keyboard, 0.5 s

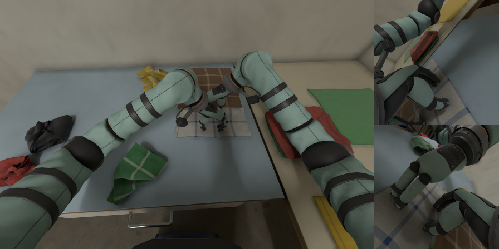R 83 427 359, -2 100 0, -100 -2 -3, 39, tips 12 13 104, 18 65 105, 3 65 105. L 82 427 287, 1 100 1, -100 1 -2, 39, tips 12 -14 104, 18 -65 105, 3 -65 105. Base. Head 0 38. Camera 567, 0 82 58, 100 0 0

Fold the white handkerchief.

R> f1 x21 thumb 1 17 -3 index -1 -11 -2 middle 0 -5 -1 L> x19 thumb 2 -14 -2 index 0 9 -1 middle 1 6 -1
